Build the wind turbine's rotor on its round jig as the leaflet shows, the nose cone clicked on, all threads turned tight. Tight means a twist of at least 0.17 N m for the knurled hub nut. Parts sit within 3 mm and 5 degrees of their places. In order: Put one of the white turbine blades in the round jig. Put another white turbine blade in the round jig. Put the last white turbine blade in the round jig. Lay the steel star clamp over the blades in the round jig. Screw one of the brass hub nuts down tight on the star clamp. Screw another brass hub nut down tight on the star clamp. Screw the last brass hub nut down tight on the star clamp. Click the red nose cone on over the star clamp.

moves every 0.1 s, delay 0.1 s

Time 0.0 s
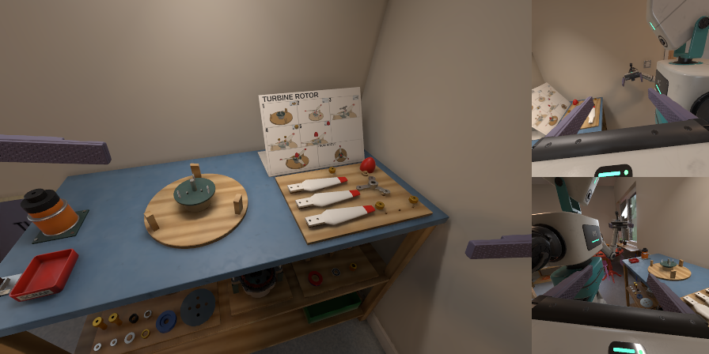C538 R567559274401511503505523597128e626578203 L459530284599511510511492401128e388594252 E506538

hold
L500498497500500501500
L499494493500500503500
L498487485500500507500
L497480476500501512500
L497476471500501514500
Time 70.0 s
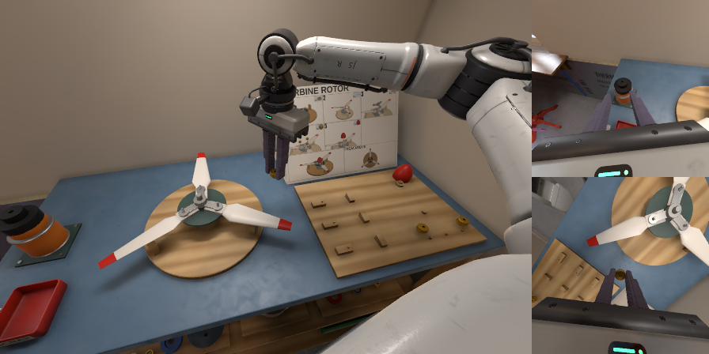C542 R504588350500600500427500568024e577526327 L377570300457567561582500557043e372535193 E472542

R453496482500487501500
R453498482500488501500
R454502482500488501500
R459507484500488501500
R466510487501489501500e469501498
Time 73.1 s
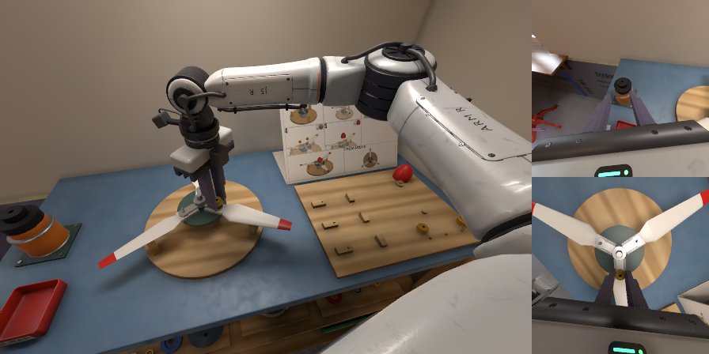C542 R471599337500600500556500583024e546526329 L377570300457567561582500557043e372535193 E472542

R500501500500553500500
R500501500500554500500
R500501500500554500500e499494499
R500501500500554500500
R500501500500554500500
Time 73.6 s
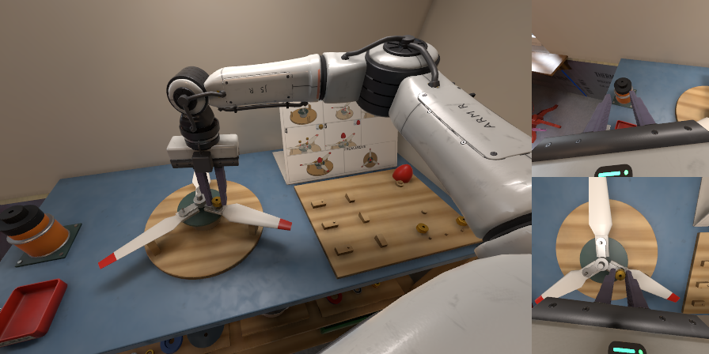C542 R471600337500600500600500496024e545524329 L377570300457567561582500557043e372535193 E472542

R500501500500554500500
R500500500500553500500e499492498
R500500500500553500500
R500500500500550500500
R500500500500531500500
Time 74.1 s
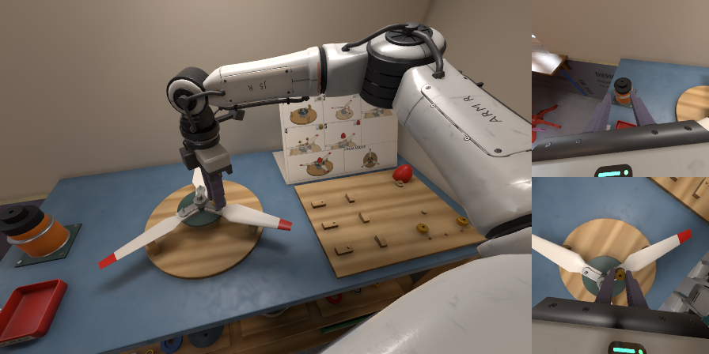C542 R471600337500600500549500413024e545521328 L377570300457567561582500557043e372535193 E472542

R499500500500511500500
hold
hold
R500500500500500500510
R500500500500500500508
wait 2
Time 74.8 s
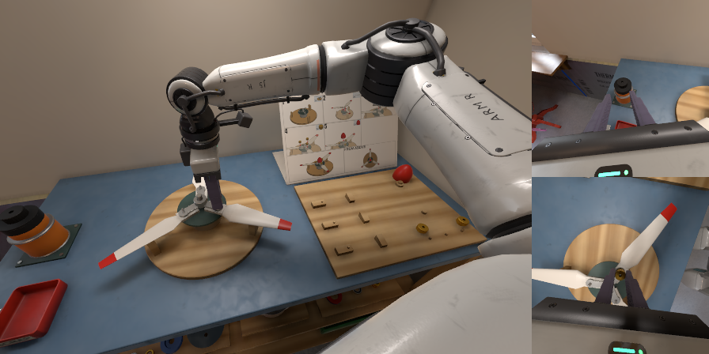C542 R471600337500600500523500403024e545520328 L377570300457567561582500557043e372535193 E472542

hold
hold
R500501500500496500500
R500501500500477500500
R500500500500457500500
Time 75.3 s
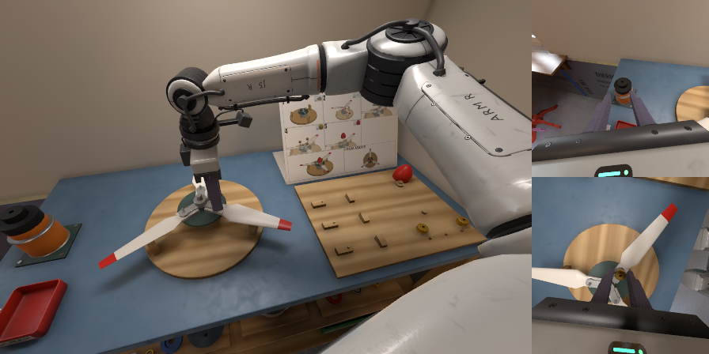C542 R471600337500600500525500403032e545520328 L377570300457567561582500557043e372535193 E472542

R500500500500448500500
R500500500500446500500
R500500500500446500500
R500500500500446500500
R500500500500446500500
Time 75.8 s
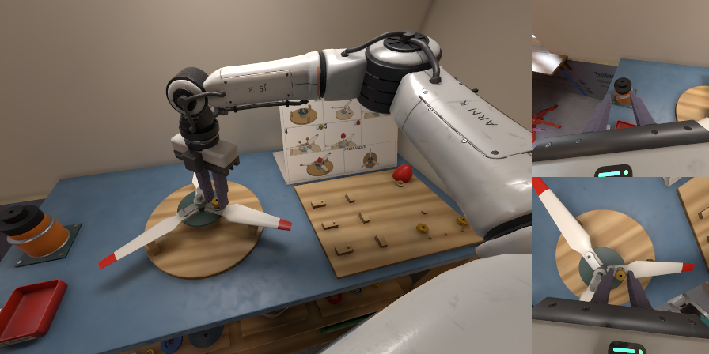C542 R471600337500600500593500462032e545524329 L377570300457567561582500557043e372535193 E472542

R500500501500446500500e500501500
R500500500500446500500
R500500500500446500500
R500500500500446500500
R500500500500446500500
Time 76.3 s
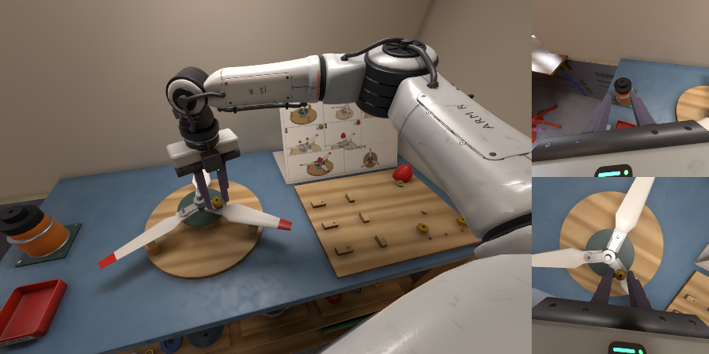C542 R471600337500600500580500560032e545526329 L377570300457567561582500557043e372535193 E472542

R500500500500446500500
R500500500500446500500
R500500499500446500500
R500500500500446500500
R500500500500446500500
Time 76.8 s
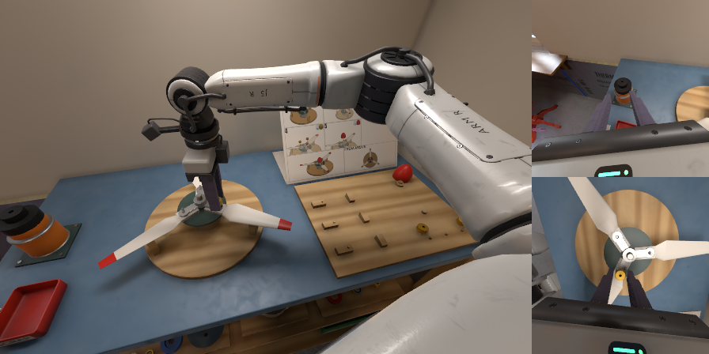C542 R471600337500600500490500599032e546528330 L377570300457567561582500557043e372535193 E472542

R500500500500446500500e500500500
R500500500500446500500
R500500500500446500500
R500500500500446500500
R500501500500446499500
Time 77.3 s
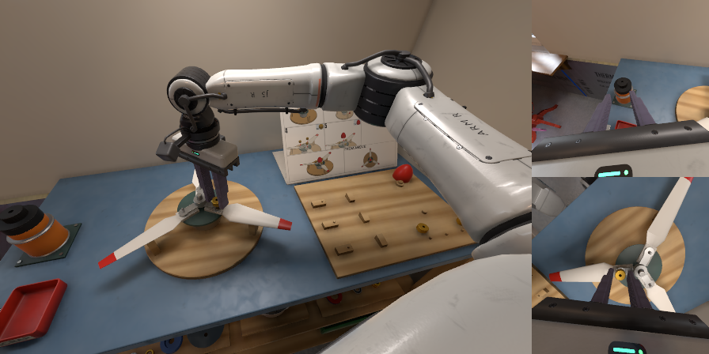C542 R471599337499600500409499543032e546530330 L377569300457567561582500557043e372535193 E472542

R500501500500446499500
R500500500500446500500
R500499500500446500500
R500500500500446500500e500499500
R500500500500446500500
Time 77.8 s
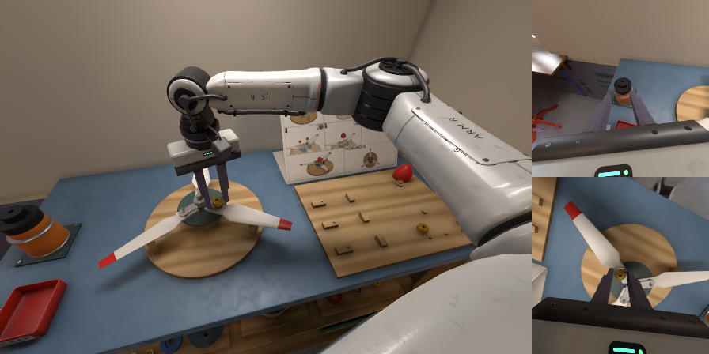C542 R471599337500600500417500444032e546532330 L377569300457567561582500557043e372535193 E472542

R500500500500450500500
R500501500500469500500
R500500500
hold
R500500500500500500468
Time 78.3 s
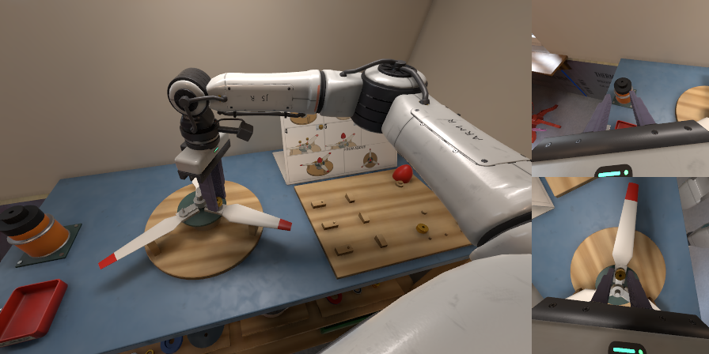C542 R471600337500600500471500404032e546532330 L377570300457567561582500557043e372535193 E472542

R500500500
hold
hold
hold
hold
R500500500500504500500
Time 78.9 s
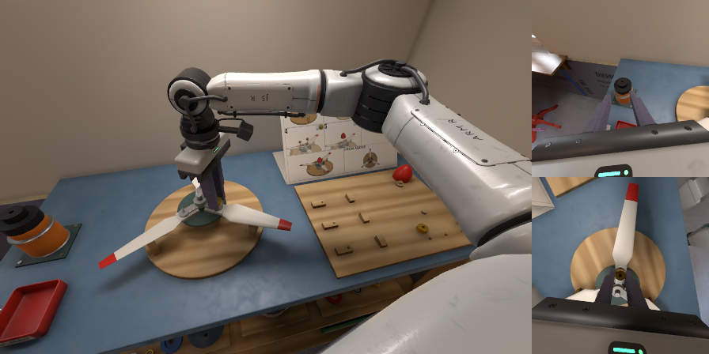C542 R471600337500600500471500404024e546532330 L377570300457567561582500557043e372535193 E472542

R500500500500523500500
R500500500500543500500
R500500500500552500500
R500500500500554500500
R500500500500554500500e500494499
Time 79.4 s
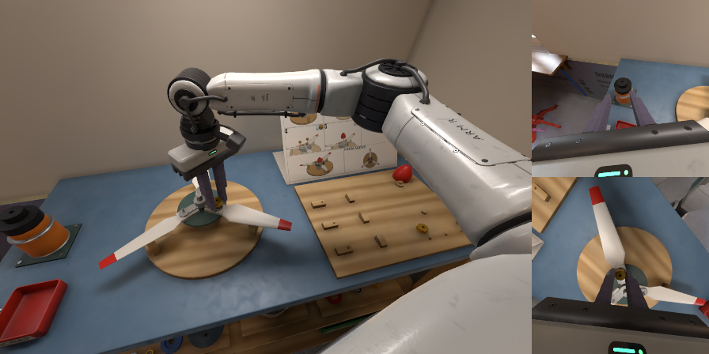C542 R471600337500600500426500433024e546532330 L377570300457567561582500557043e372535193 E472542

R500500500500554500500
R500500500500554500500
R500500500500554500500
R500500500500554500500
R500500500500554500500
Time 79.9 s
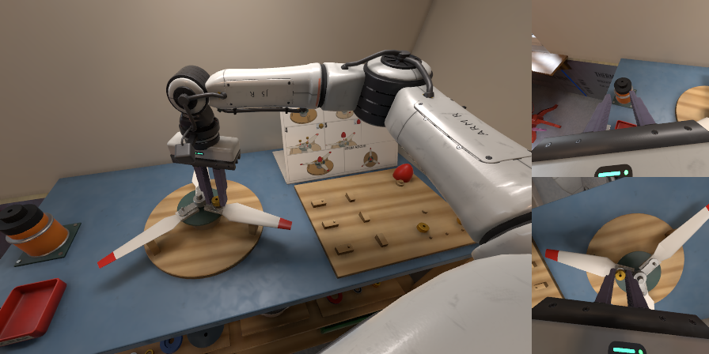C542 R471599337500600500404500529024e546529330 L377569300457567561582500557043e372535193 E472542

R500500500500554500500
R500500500500554500500
R500500500500554500500
R500500500500554500500e500493499
R500500500500554500500
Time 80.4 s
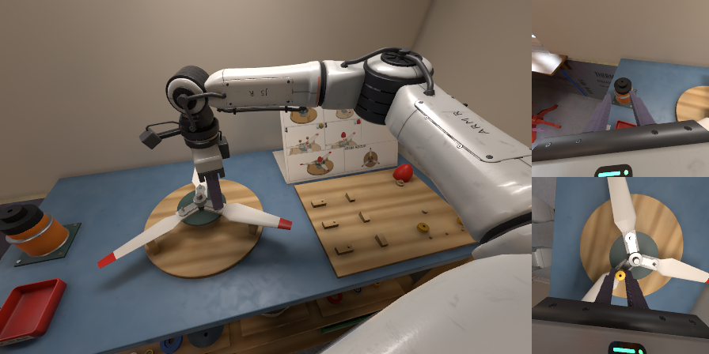C542 R471599337500600500475500597024e546528330 L377569300457567561582500557043e372535193 E472542

R500500500500554500500
R500500500500554500500
R500500500500554500500
R500500500500554500500
R500500500500554500500
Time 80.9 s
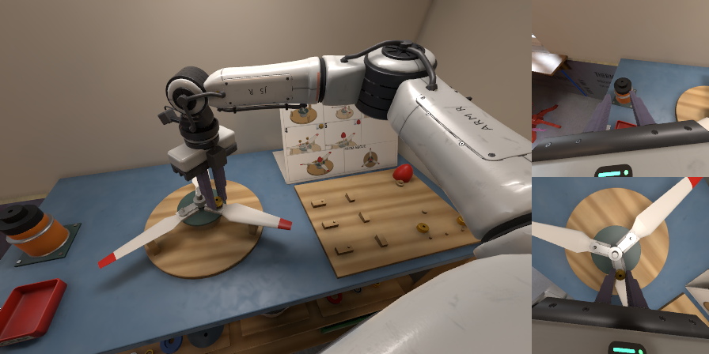C542 R471599337500600500570500571024e545526329 L377569300457567561582500557043e372535193 E472542

R500500500500554500500
R500500500500554500500
R500500500500555500500e500493499
R500500500500554500500
R500500500500554500500
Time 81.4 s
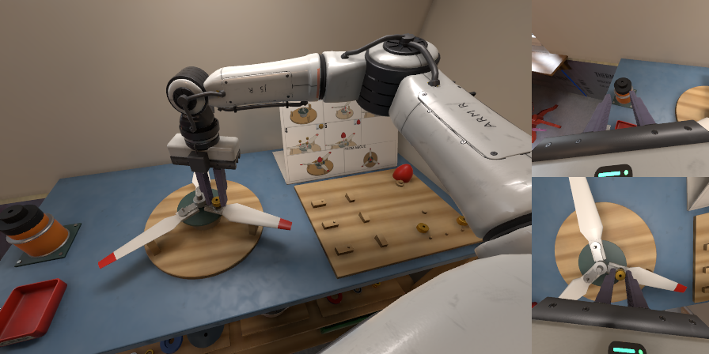C542 R471600337500600500597500476024e545524329 L377569300457567561582500557043e372535193 E472542

R500500500500554500500
R500500500500554500500
R500500500500550500500
R500500500500531500500
R500500500500511500500
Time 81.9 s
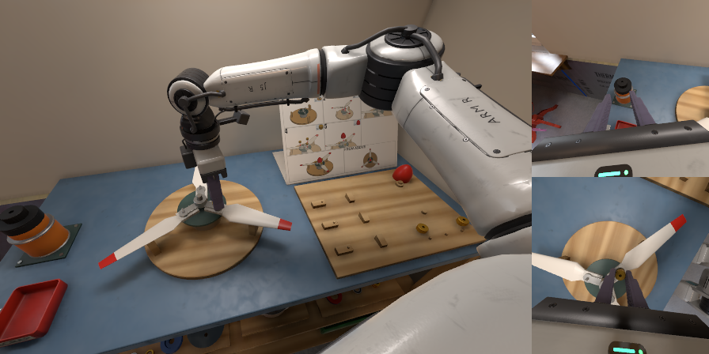C542 R471600337500600500532500405024e545522328 L377570300457567561582500557043e372535193 E472542

hold
hold
R500500500500500500510
R500500500500500500508
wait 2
R500500500500496500500
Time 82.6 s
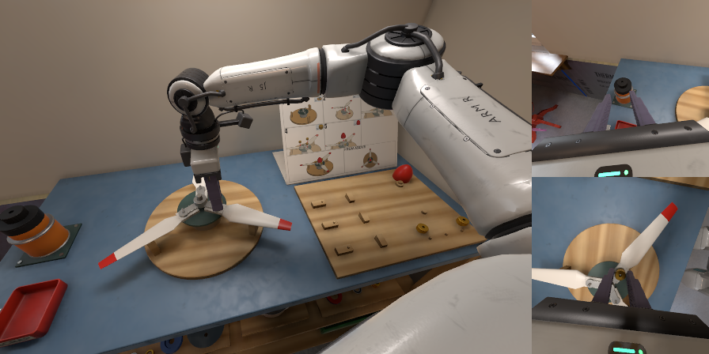C542 R471600337500600500523500403034e545522328 L377570300457567561582500557043e372535193 E472542

R500500500500477500500
R500500500500457500500e500501500
R500500500500448500500
R500499500501446500500
R500500500500446500500
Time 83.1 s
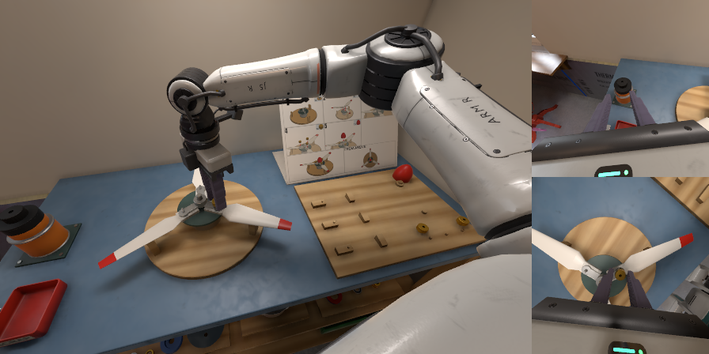C542 R471600337500600500570500429032e545522328 L377570300457567561582500557043e372535193 E472542

R500500500500446500500
R500500500500446500500
R500500500500446500500
R500500500500446500500
R500500500500446500500
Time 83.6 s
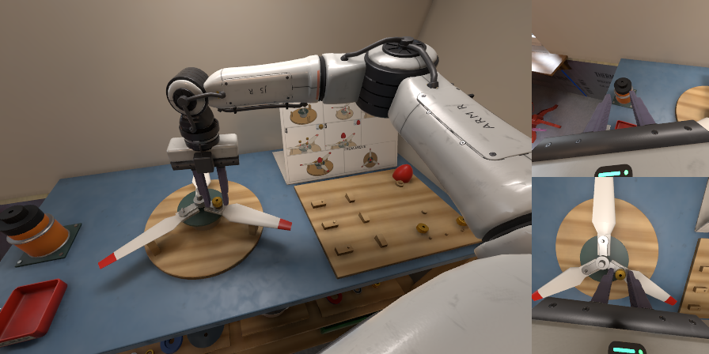C542 R471600337500600500597500523032e545526329 L377570300457567561582500557043e372535193 E472542

R500500500500446500500e501500500
R500500500500446500500
R499500500500446500500
R499500500500446500500
R500500500500446500500
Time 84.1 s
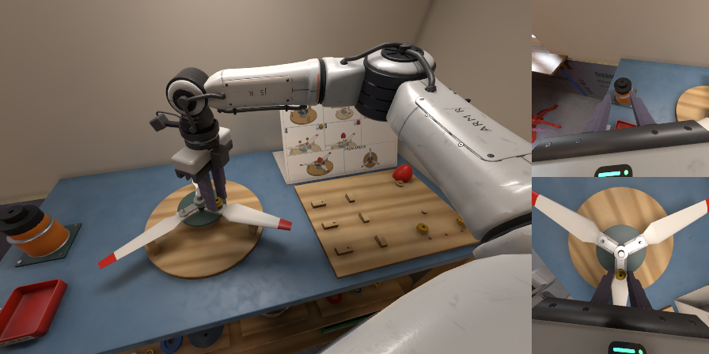C542 R471600337500600500530500595032e545527329 L377570300457567561582500557043e372535193 E472542

R501501500500446500500
R500500500500446500500
R500500500500446500500
R500500500500446500500
R500500500500447500500
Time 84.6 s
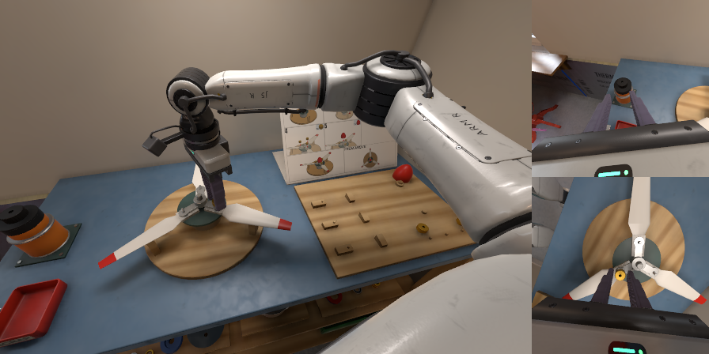C542 R471600337500600500434499575032e546530330 L377570300457567561582500557043e372535193 E472542

R500500500500447499500e499501500
R500500500500446499500
R500500500500446500500
R500500500500446500500
R500500500500446500500
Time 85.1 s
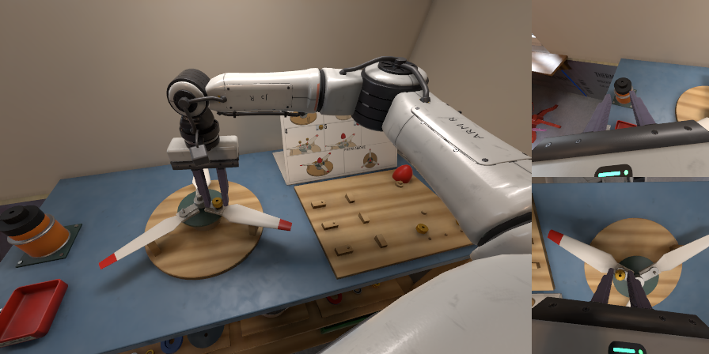C542 R471600337500600500401500483032e546532330 L377570300457567561582500557043e372535193 E472542

R500500500500446500500
R500500500500446500500e498500500
R500500500500450500500
R500500500500469500500
R500500500500489500500
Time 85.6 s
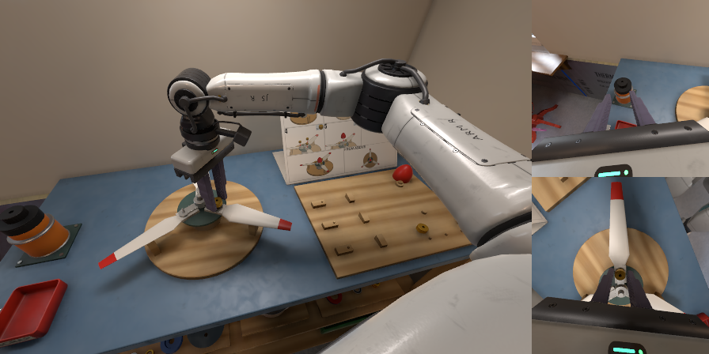C542 R471600337499600500462500408032e546532330 L377570300457567561582500557043e372535193 E472542

hold
R500500500500500500468
hold
hold
hold
hold
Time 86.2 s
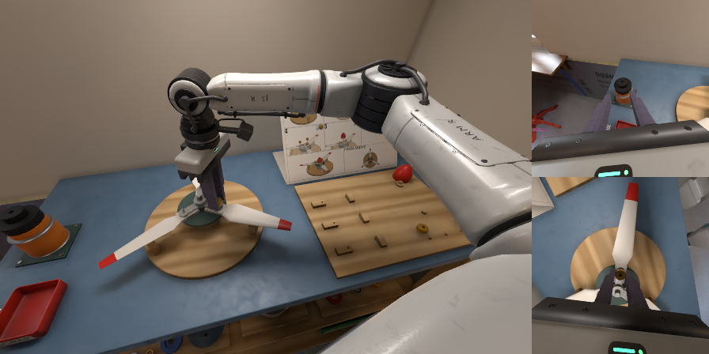C542 R471600337499600500471500404024e546533330 L377570300457567561582500557043e372535193 E472542

hold
R500500500500504500500
R500500500500523500500
R500500500500543500500
R500500500500552500500
R500500500500554500500e500494499
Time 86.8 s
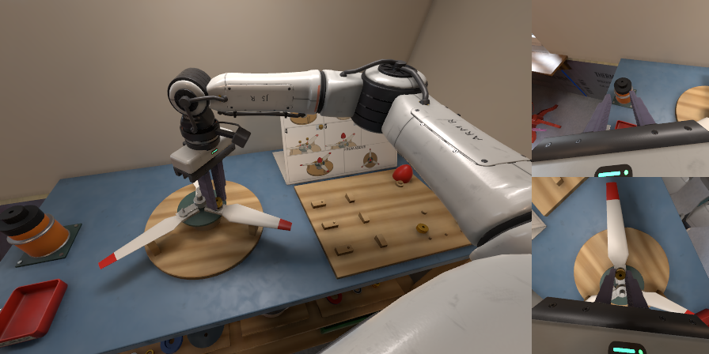C542 R471600337499600500441500419024e546532330 L377570300457567561582500557043e372535193 E472542

R500500500500554500500
R500500500500554500500
R500500500500554500500
R500500500500554500500
R500500500500554500500
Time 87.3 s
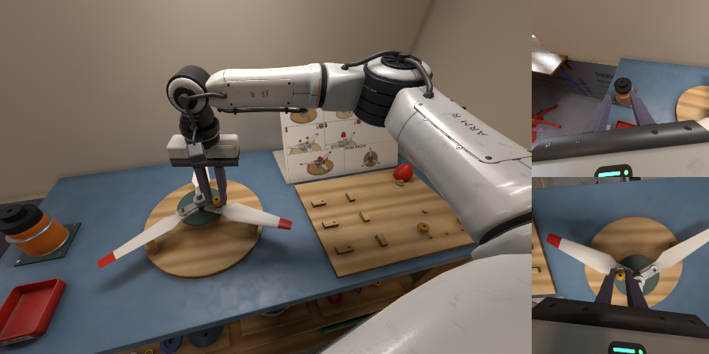C542 R471599337500600500400500509024e546530330 L377569300457567561582500557043e372535193 E472542

R500500500500554500500
R500500500500554500500
R500500500500554500500
R500500500500554500500
R500500500500554500500e500493499
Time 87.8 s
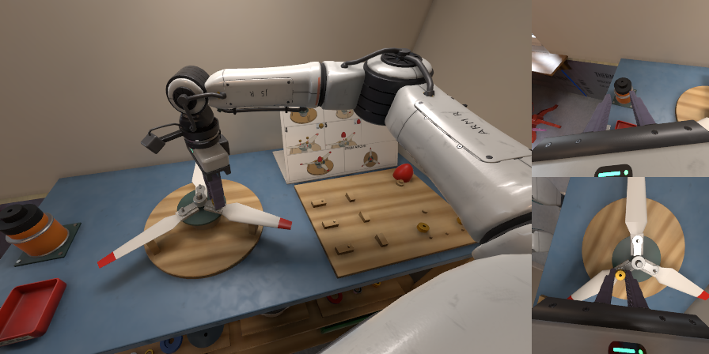C542 R471599337500600500456500590024e546529330 L377569300457567561582500557043e372535193 E472542

R500500500500554501500
R500500500500554501500
R500500500500554500500
R500500500500554500500
R500500500500554500500
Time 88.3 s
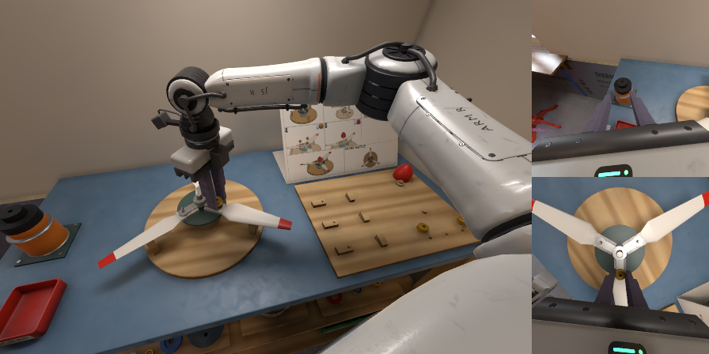C542 R471599337500600500554500584024e546526329 L377569300457567561582500557043e372535193 E472542

R500500500500554500500
R500500500500554500500
R500500500500554500500
R500500500500554500500e500493499
R500500500500554500500
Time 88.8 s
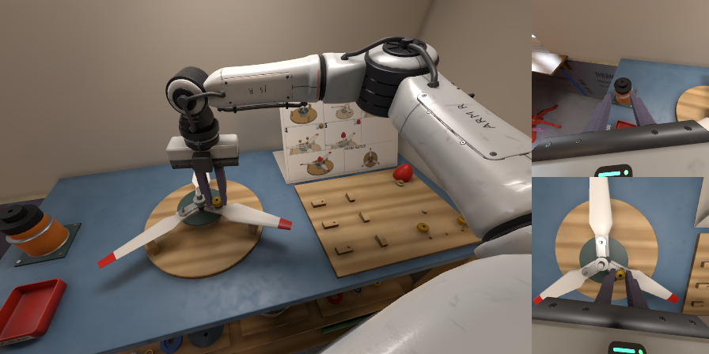C542 R471599337500600500600500497024e545525329 L377569300457567561582500557043e372535193 E472542

R500500500500554500500
R500500500500555500500
R500500500500555500500
R500500500500550500500
R500500500500531500500
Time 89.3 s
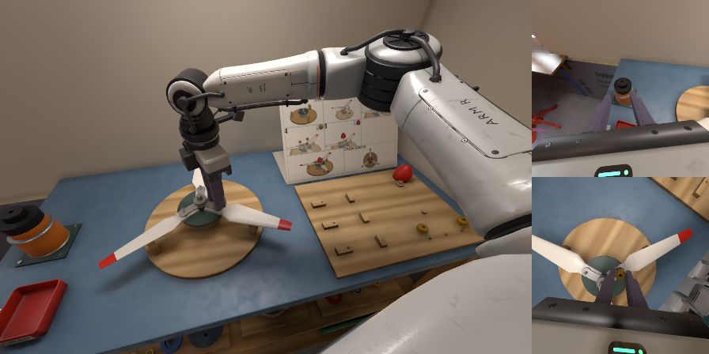C542 R471600337500600500548500413024e545523328 L377570300457567561582500557043e372535193 E472542

hold
hold
hold
R500500500500500500510
R500500500500500500508
hold
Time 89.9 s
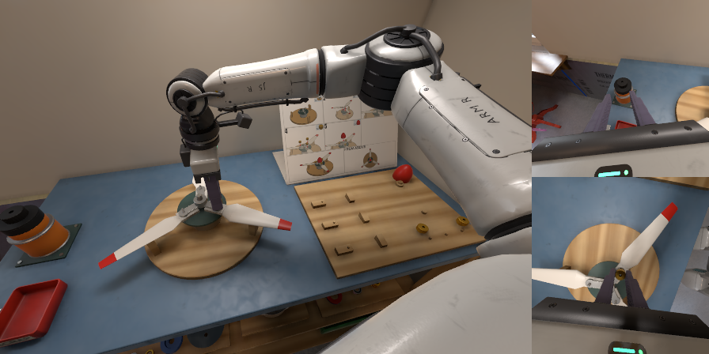C542 R471600337500600500523500403024e545522328 L377570300457567561582500557043e372535193 E472542

hold
R500500500500488500500
R500500500500466500500e501500500
R500500500500451500500
R500500500500447500500
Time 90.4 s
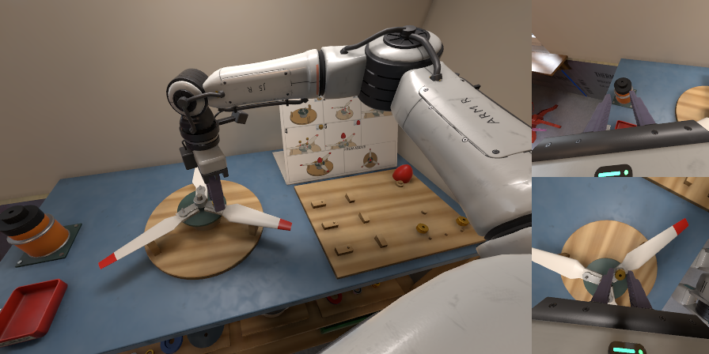C542 R471600337500600500554500416032e545522328 L377570300457567561582500557043e372535193 E472542

R500500500500446500500
R500500501500446501500
R500500500500446501500
R500500500500446500500
R500500500501446500500
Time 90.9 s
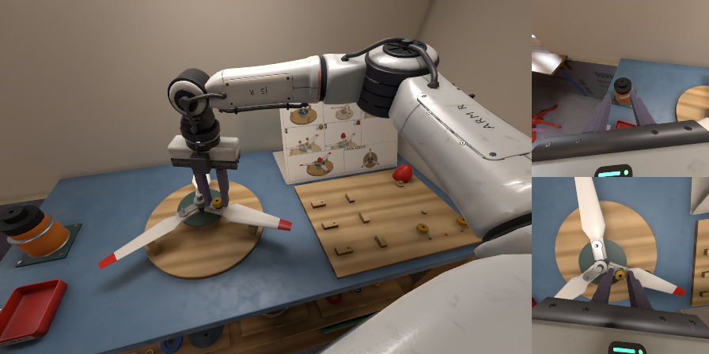C542 R471600337500600500600500503032e546525329 L377570300457567561582500557043e372535193 E472542

R500500500500446500500
R500500500500446500500e500501500
R499500500500446500500
R500500500500446500500
R500500500500446500500
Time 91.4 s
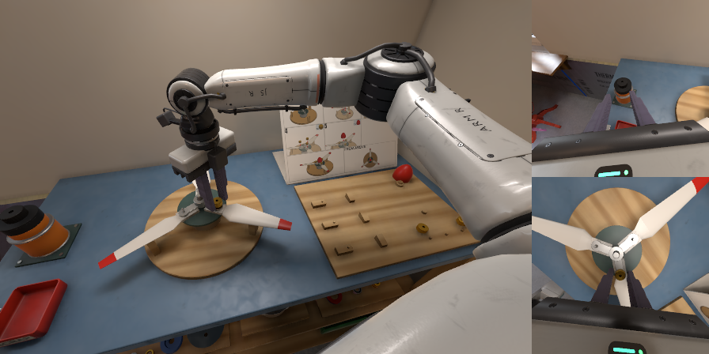C542 R471600337500600500549500587032e546527329 L377570300457567561582500557043e372535193 E472542

R500500500500446500500
R500500499500446500500
R500500500500446500500
R500500500500446500500
R500500500500446500500
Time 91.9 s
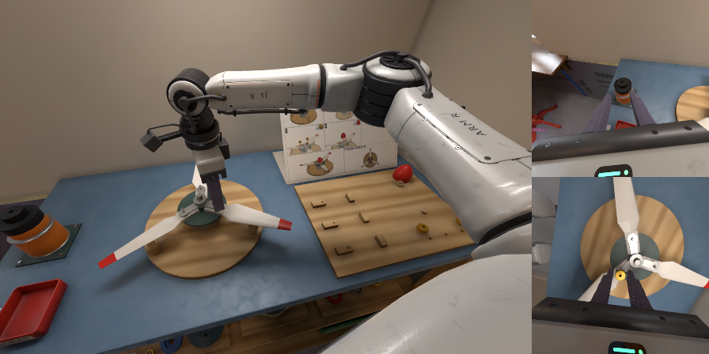C542 R471600337500600500451500587032e546530330 L377570300457567561582500557043e372535193 E472542

R500501500500446500500e500500500
R500501500500446500500
R500500500500446500500
R501500500500446500500
R500499500500446500500
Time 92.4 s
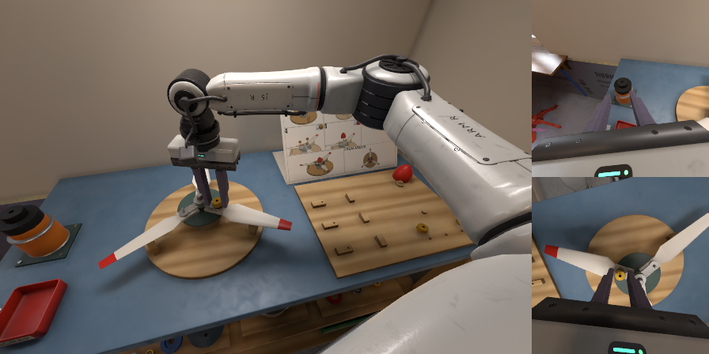C542 R471600337500600500400500503032e546531330 L377570300457567561582500557043e372535193 E472542

R500500500500446500500
R500500500500446500500
R500500500500446500500
R500500500501446500500
R500500500501459500500e498499500
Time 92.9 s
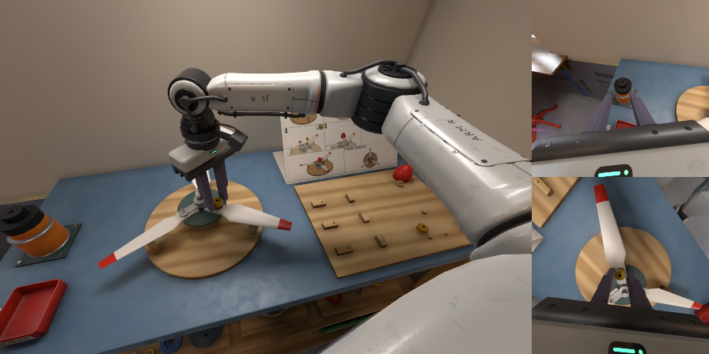C542 R471600337499600500446499416032e546533330 L377570300457567561582500557043e372535193 E472542

R500500500500481500500
R500500500500495500500
hold
R500500500500500500468
hold
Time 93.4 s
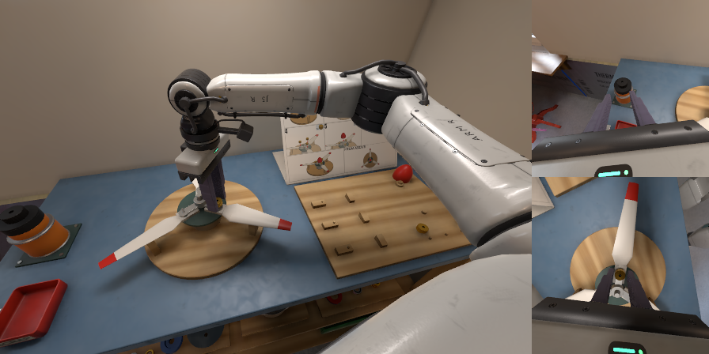C542 R471600337500600500471500404032e546533330 L377570300457567561582500557043e372535193 E472542

hold
R500500500
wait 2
R500500500500513500500
R500500500500534500500
R500500500500549500500
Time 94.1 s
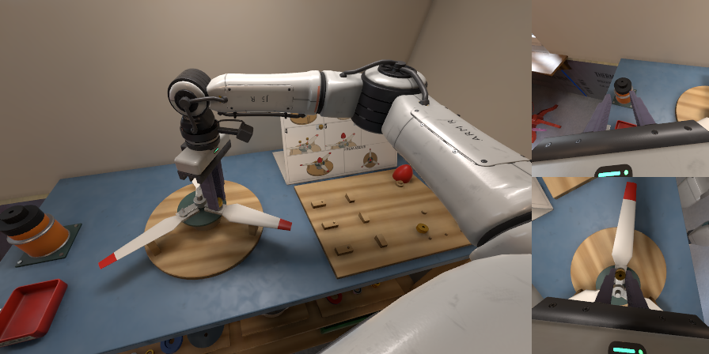C542 R471600337500600500464500407024e546533330 L377570300457567561582500557043e372535193 E472542

R500500500500553500500
R500500500500554500500e500494499
R500500500500554500500
R500500500500554500500
R500500500500554500500
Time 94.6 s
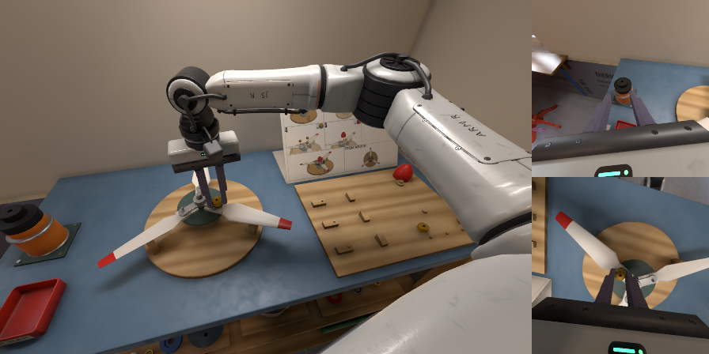C542 R471599337500600500402500478024e546530330 L377569300457567561582500557043e372535193 E472542

R500500500500554500500
R500500500500554500500
R500500500500554500500
R500500500500554500500
R500500500500554500500
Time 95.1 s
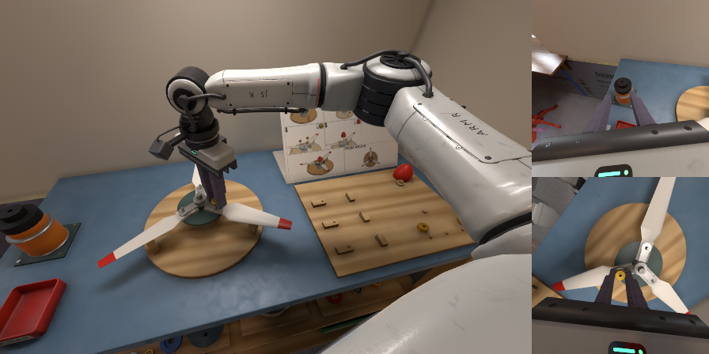C542 R471599337500600500431500572024e546529330 L377569300457567561582500557043e372535193 E472542

R500500500500554500500e500495500
R500500500500554500500
R500500500500554501500
R500500500500554500500
R500500500500554500500
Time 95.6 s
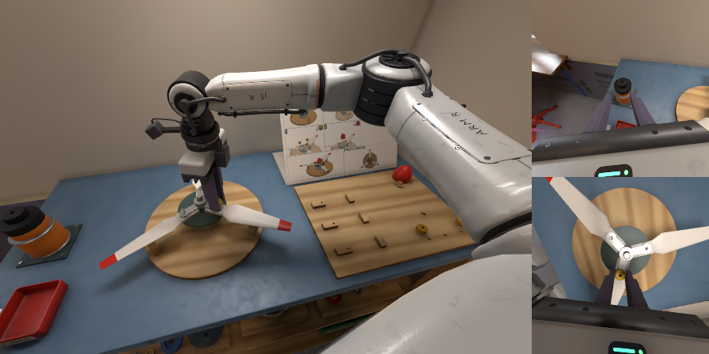C542 R471601337500600500526500597024e546529330 L377570300457567561582500557043e372535193 E472542

R500500500500554500500e500494499
R500500500500554500500
R500500500500555500500
R500500500500555500500
R500500500500554500500
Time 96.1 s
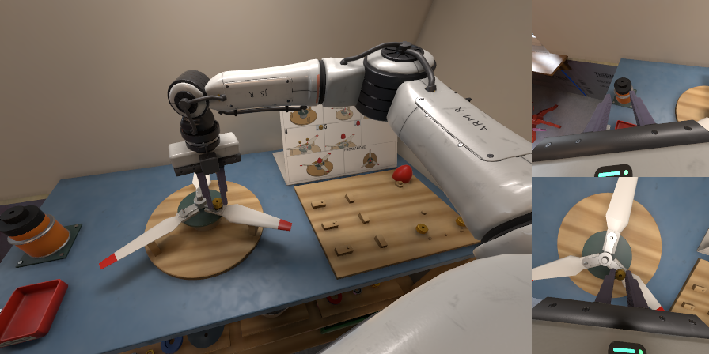C542 R471601337500600500596500527024e546527329 L377570300457567561582500557043e372535193 E472542

R500500500500554500500
R500500500500554500500e499492498
R500500500500554500500
R500500500500554500500
R500500500500554500500
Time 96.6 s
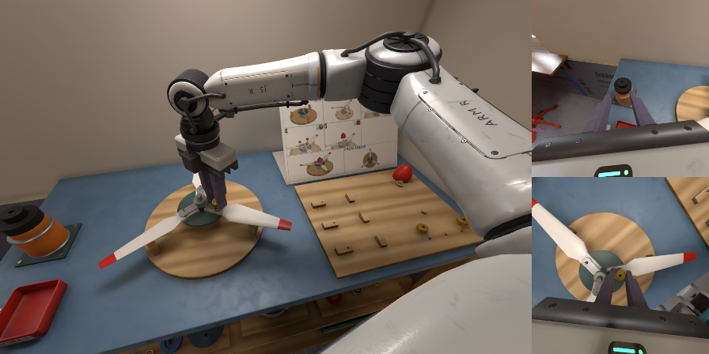C542 R471600337500600500573500431024e545523329 L377570300457567561582500557043e372535193 E472542

R500500500500541500500
R500500500500520500500
hold
hold
R500500500500500500510
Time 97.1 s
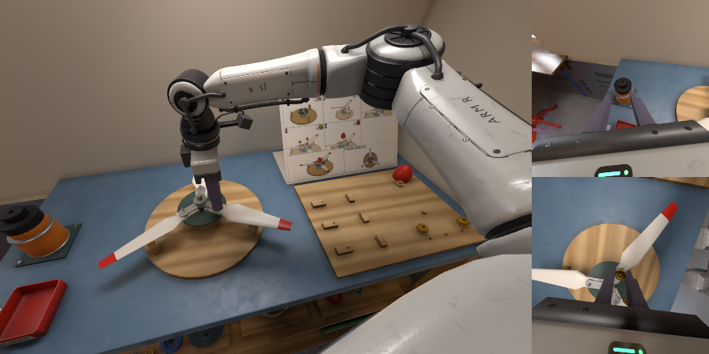C542 R471600337500600500522500403024e545522328 L377570300457567561582500557043e372535193 E472542

R500500500500500500508
hold
hold
R500500500500496500500
R500500500500477500500
R500500500500457500500
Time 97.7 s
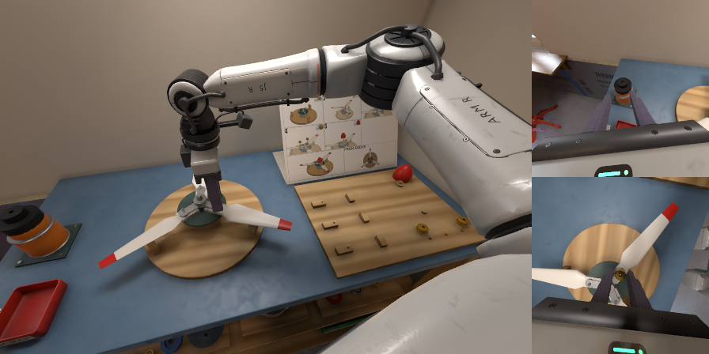C542 R471600337500600500525500403032e545522328 L377570300457567561582500557043e372535193 E472542

R500500500500448500500
R500500500500446500500
R500500500500446500500
R500500500500446500500
R500500501501446500500e501500500
